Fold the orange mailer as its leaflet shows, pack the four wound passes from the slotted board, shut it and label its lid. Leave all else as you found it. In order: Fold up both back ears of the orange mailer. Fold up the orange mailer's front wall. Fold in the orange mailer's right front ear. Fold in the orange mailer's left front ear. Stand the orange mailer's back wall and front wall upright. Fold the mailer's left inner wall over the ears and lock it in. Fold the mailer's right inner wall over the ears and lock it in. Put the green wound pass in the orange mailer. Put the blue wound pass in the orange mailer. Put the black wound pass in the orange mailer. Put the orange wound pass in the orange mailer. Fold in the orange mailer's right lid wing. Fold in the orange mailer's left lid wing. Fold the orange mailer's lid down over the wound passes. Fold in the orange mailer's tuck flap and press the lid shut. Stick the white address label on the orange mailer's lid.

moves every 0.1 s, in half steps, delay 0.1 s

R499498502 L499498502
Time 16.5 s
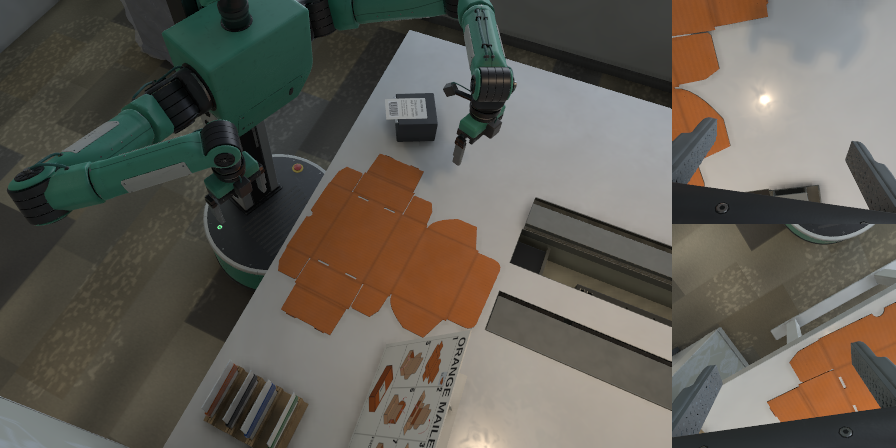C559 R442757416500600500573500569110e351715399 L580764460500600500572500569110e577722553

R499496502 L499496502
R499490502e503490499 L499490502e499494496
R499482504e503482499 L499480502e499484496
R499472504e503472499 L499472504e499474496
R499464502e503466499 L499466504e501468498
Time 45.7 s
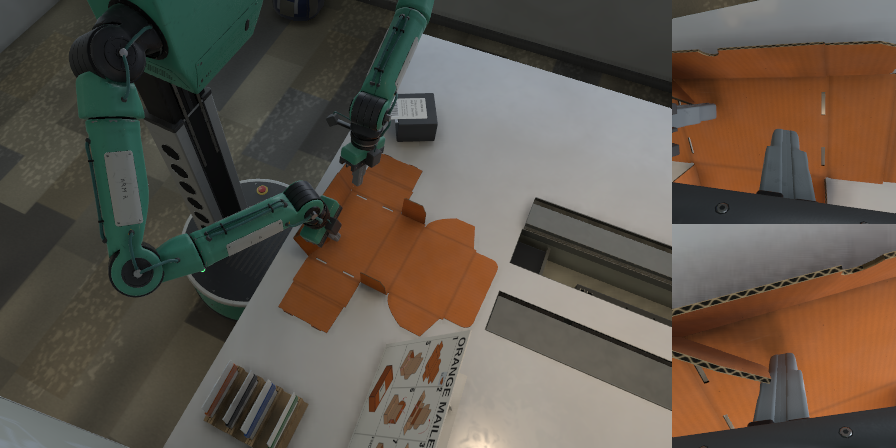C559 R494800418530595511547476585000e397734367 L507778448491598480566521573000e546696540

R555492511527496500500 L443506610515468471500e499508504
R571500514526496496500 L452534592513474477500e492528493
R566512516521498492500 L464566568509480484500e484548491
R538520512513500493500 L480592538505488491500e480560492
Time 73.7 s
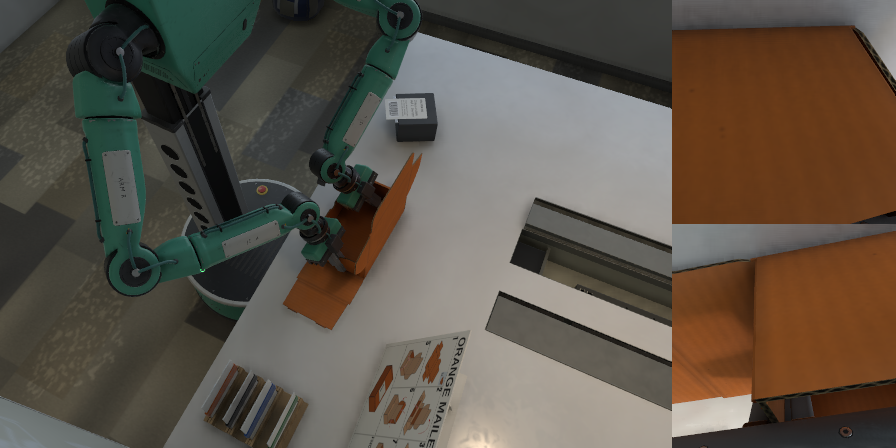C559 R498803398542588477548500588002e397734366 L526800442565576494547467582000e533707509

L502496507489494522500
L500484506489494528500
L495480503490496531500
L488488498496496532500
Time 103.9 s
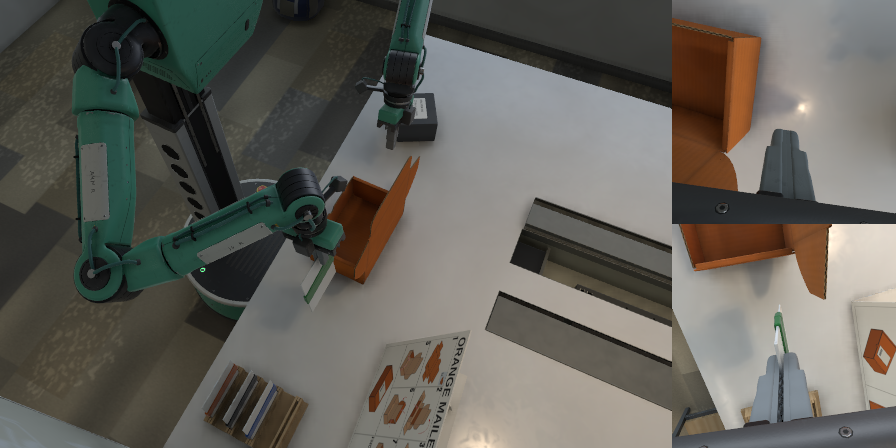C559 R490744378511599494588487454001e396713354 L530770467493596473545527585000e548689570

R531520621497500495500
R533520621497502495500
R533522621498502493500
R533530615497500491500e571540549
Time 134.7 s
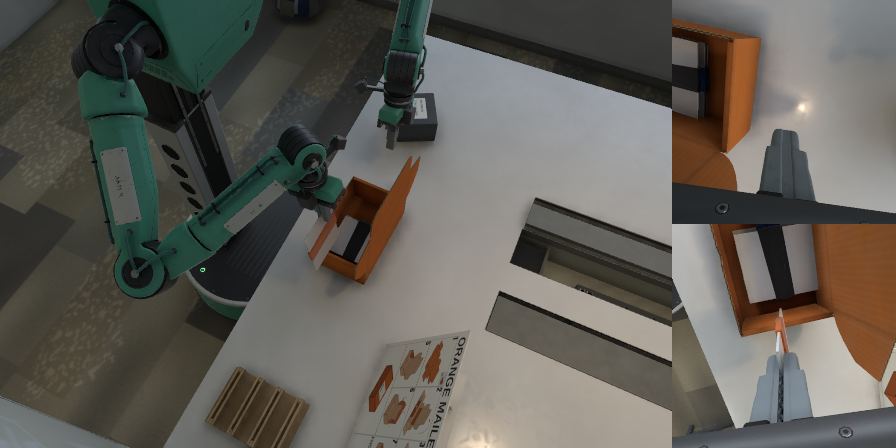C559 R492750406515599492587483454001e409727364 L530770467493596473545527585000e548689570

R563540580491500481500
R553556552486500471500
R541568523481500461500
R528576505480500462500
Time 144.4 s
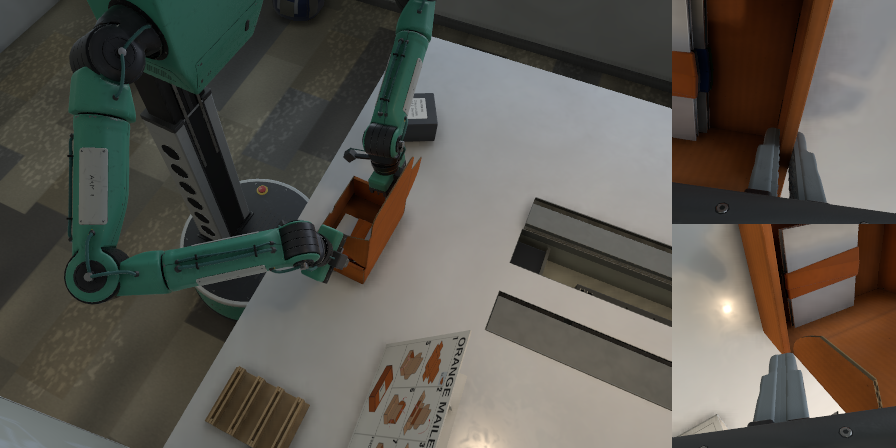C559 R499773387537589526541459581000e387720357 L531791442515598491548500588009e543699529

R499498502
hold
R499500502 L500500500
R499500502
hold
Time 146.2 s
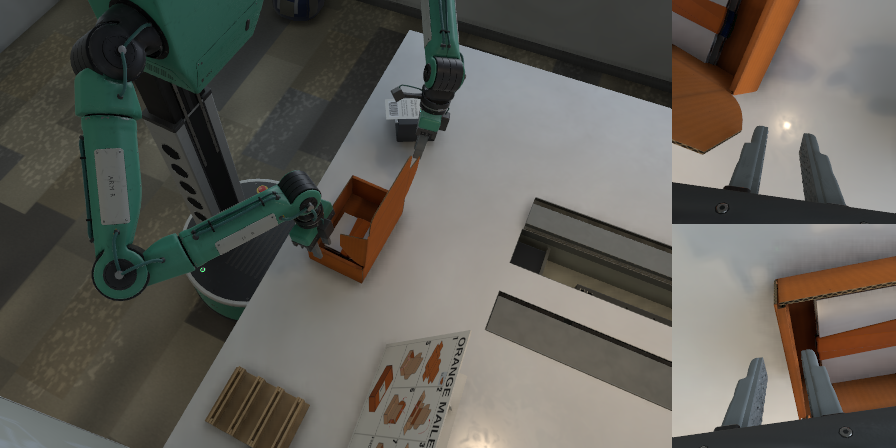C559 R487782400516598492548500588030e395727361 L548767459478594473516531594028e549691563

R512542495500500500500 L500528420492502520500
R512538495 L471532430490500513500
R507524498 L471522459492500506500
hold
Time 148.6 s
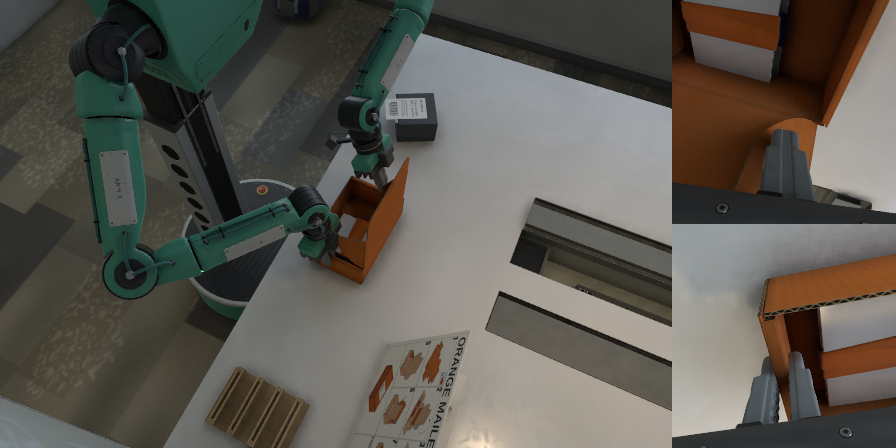C559 R490793399516598492549500587009e397730364 L526768430532590469548513587000e545690528

hold
L502496501500500500500
L496496507499500502500
L483498534493502510500
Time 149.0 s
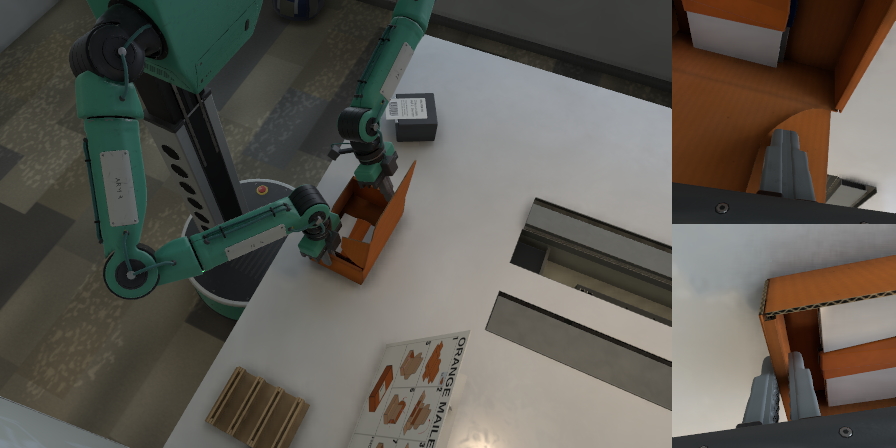C559 R490793399515598491549500587009e397730364 L528768426536589471548509587000e544689523

L473502565487502523500e521512586
L487508582483500534500e523514616
L507512580483498541500e518514631
L529518570484494545500e508514622
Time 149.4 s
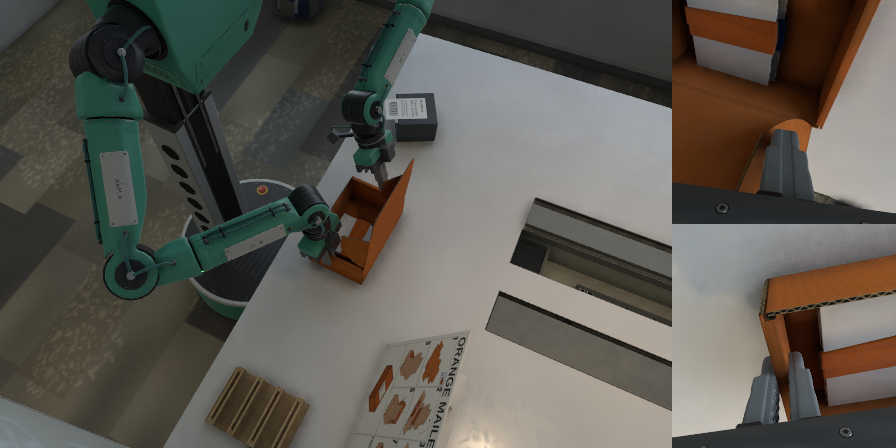C559 R490793399516598491549500587009e397731364 L525768437522591464546523586000e547691539

L540518554486492544500
L530512532491494529500
L511502512
L499498502
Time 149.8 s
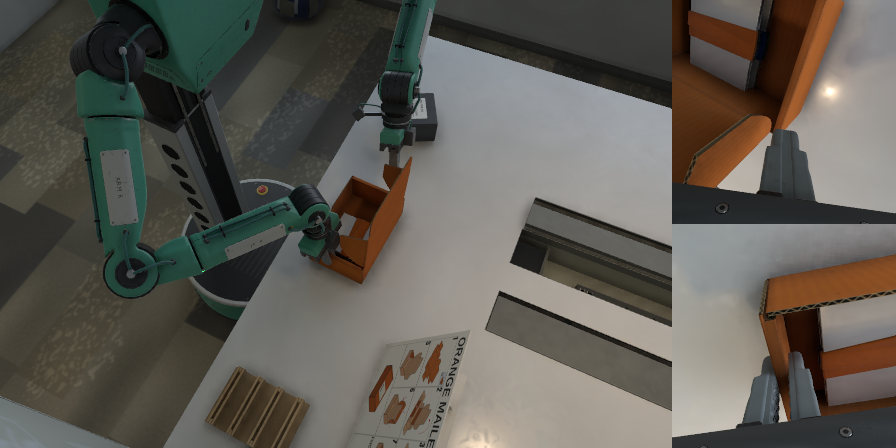C559 R490793399515598491548500588009e397731364 L532772448499590456533542584000e548693559

hold
hold
hold
R484464510500500500540 L517512507505498518500
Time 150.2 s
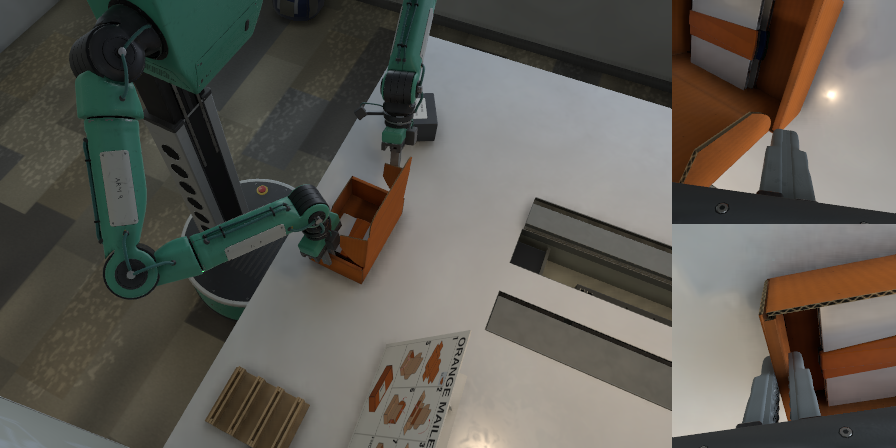C559 R490793399516598491548500588009e397731364 L532772448498590456533542584000e548693560

R472426516500500500540e491472481 L536524511512498535500
R471396520499500497540e497462476 L546528508514498542500
R478388523499498497539 L542532499512498542500
R490388526496486499500 L540544479512498535500
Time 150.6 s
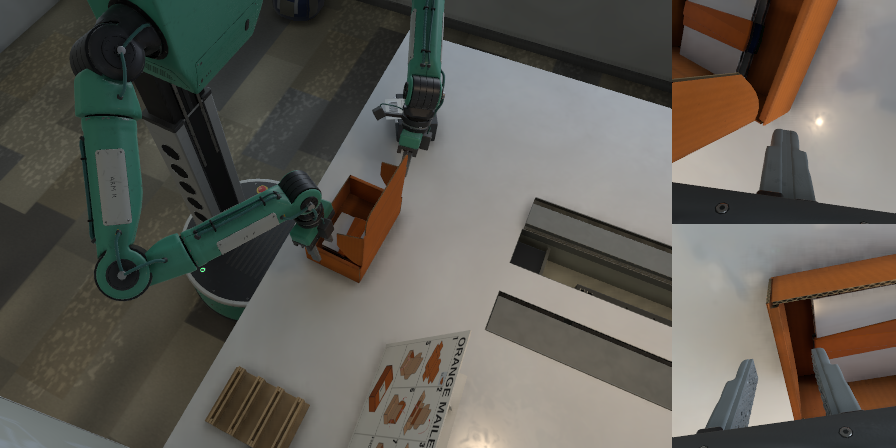C559 R486780402516598491548500588050e396726361 L538776449481590462524542588000e548695558

R502392528494470500500 L539554462512498529500
R510404528490448505500 L522554448511500520500
R514416528489432509500 L503550442508500513500
R518422529488424511500 L478540443505500506500
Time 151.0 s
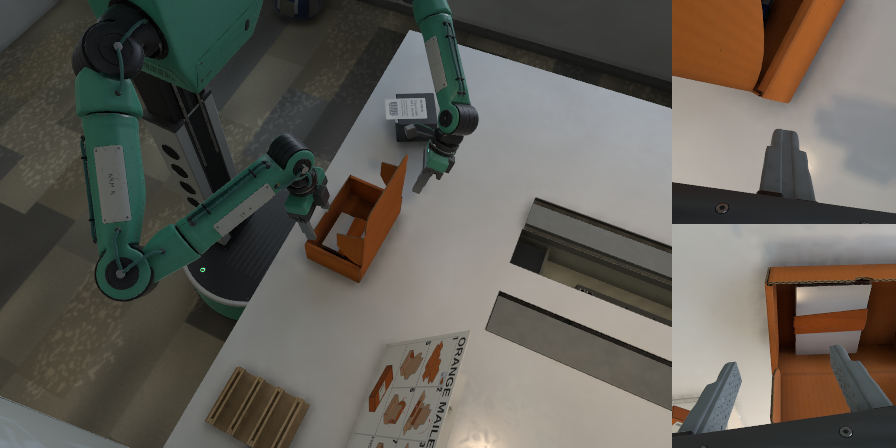C559 R486758407518598490528504596075e402719358 L546787442461587469513539591000e544706544

R522424532488422511500 L462530453e479520441
R529426534487422508500 L471514472
R543432536487424508500e583432496 L488502492
R572440539489430509500e600428508
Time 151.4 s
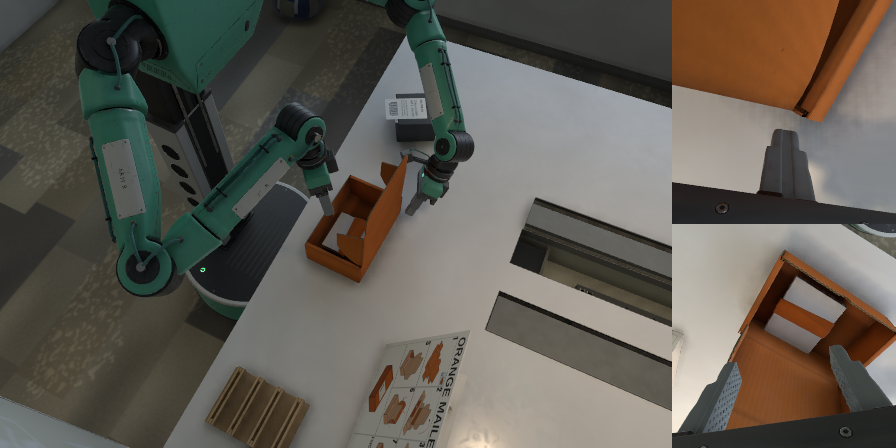C559 R491742413516598492472513595075e416711357 L541793432458586471512537592000e540710531

R600444542489436507500
R614450544490438505500
R617456541491440503500
R617466520493452502500
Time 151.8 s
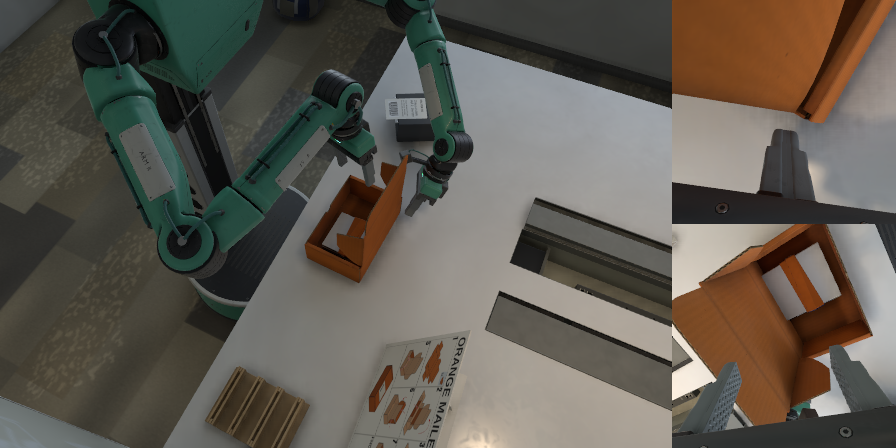C559 R510731421515599491430516569075e438698362 L541793432459586471512537592000e540710531

R617480495496466501500
R603502471498482499500
R583518463
R547516471
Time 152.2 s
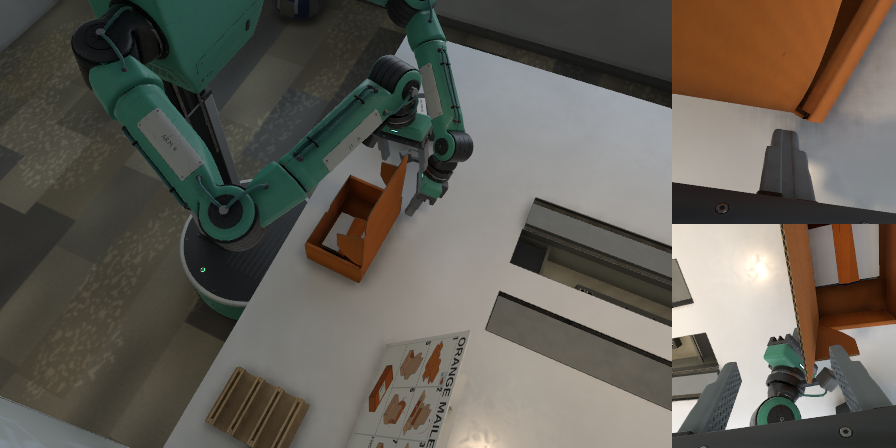C559 R535727421514599492413516547075e453692371 L541793432459586471513537592000e540710531

R514506488499502497500
hold
hold
hold
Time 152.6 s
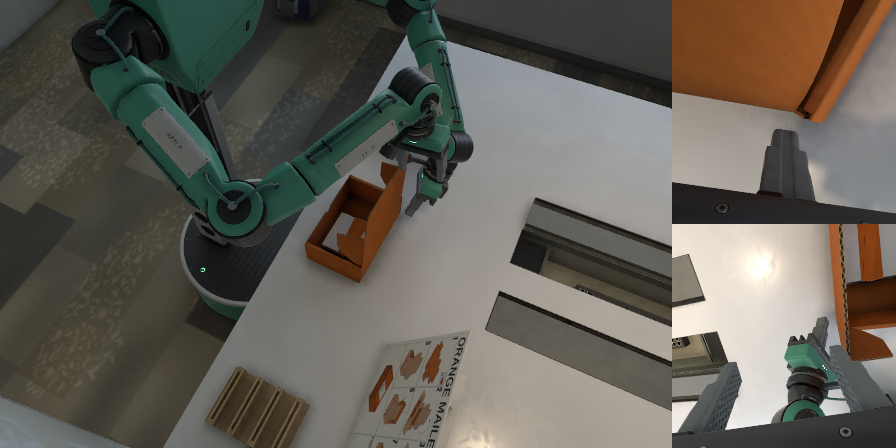C559 R541729417515599492413517547075e455692372 L541793432459586471513537592000e540710532

hold
hold
R498500499
hold
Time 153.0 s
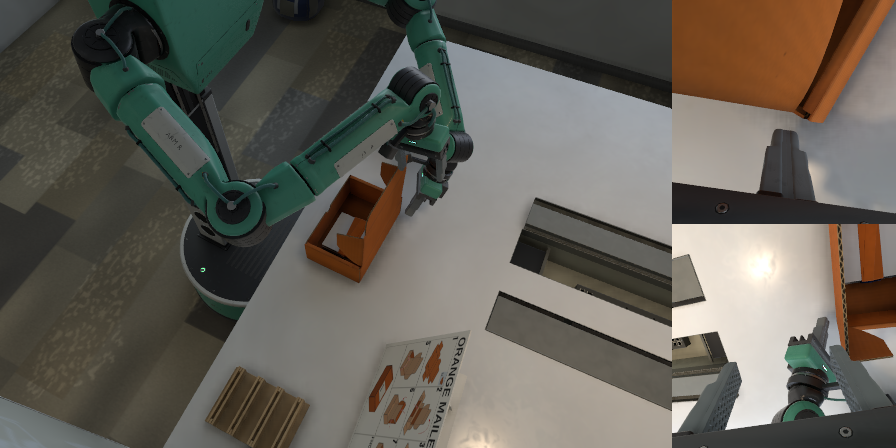C559 R541729417515599492414517547075e455693372 L541793432459586471512537592000e540710531

hold
hold
R490504505 L492498506
R485510508 L486498510
R487512508 L482498511
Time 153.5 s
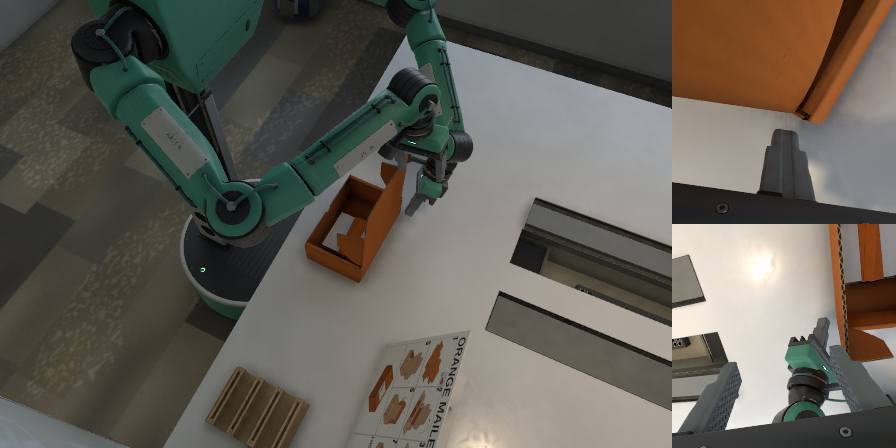C559 R540730417515599492414517547075e455693372 L540793432459586471513537592000e540710532

R492512506 L482498509
R495508503 L489498507
L497498503499500502500
hold
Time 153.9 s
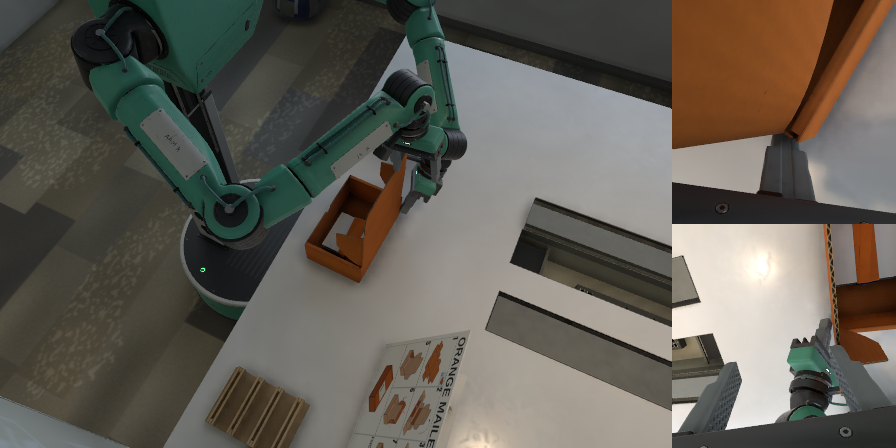C559 R538732419515599492414517547075e454694372 L538793434459586471513537592000e541710534

L497500501
hold
hold
hold
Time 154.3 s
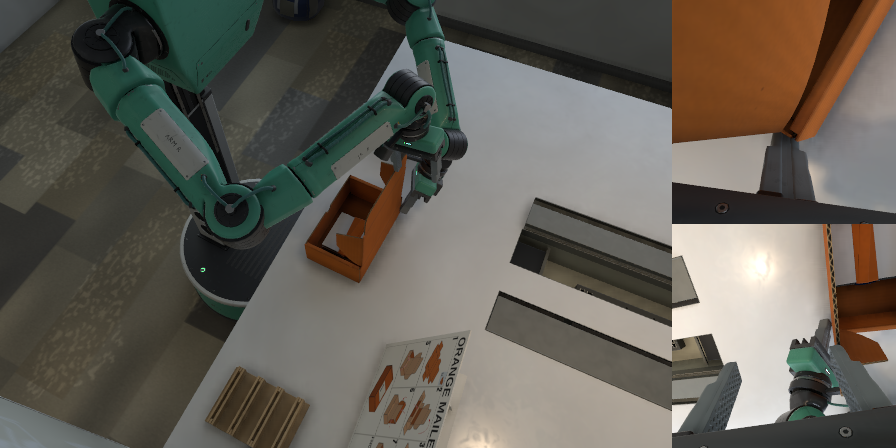C559 R539732418514599492413517547075e454694372 L538793434458586470512538592000e541711534

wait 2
R490506505
R480508511
R474510515
R472512514e490504493
R469516518 L498498499
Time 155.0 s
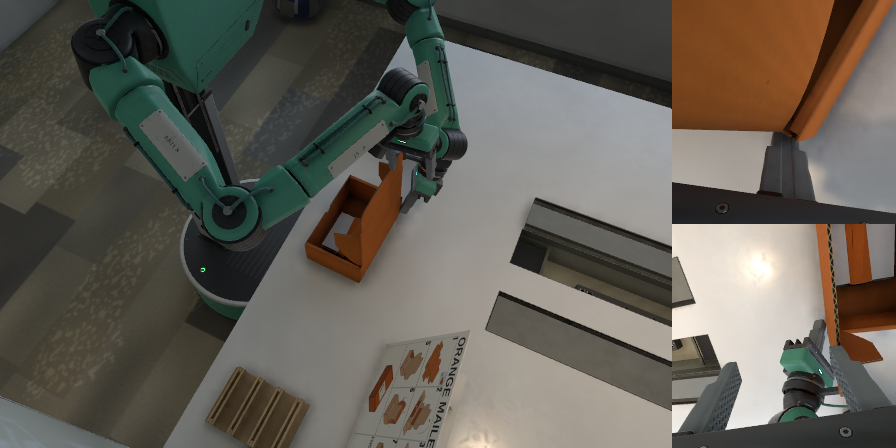C559 R535732420515599492413517547075e453695371 L538793434458586470512538592000e541711534

R464522520
R462528522
R464532520 L497498501
R464538520
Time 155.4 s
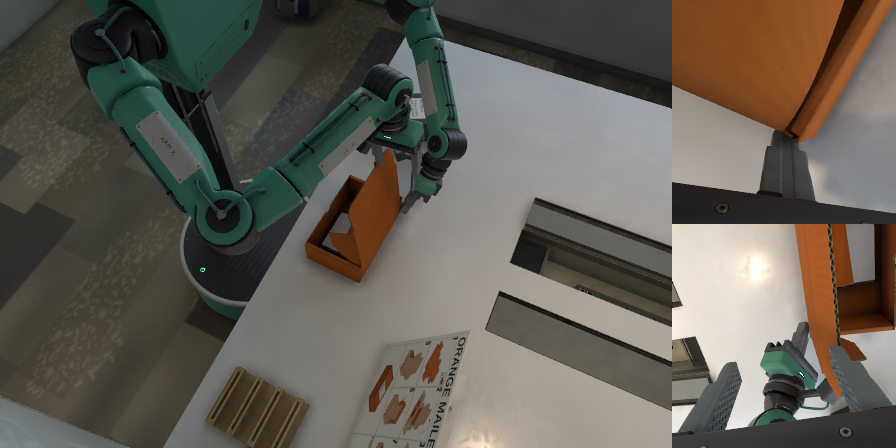C559 R528733424514599492413516547075e451696369 L537793434458586470512538592000e540711534

R467548519
R470548516
R472542514
R482526511
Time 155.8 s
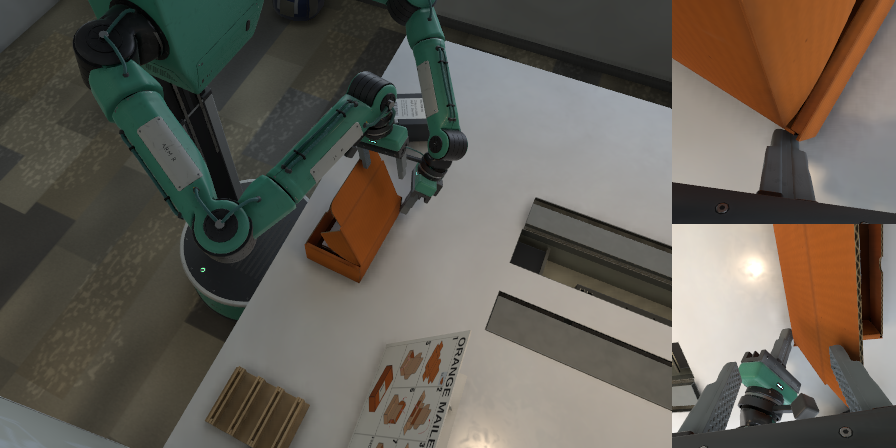C559 R522742428515599492414517547075e447701368 L538793434458586470512538592000e541711534

R492510506 L497498501
hold
hold
R503522499503500505500
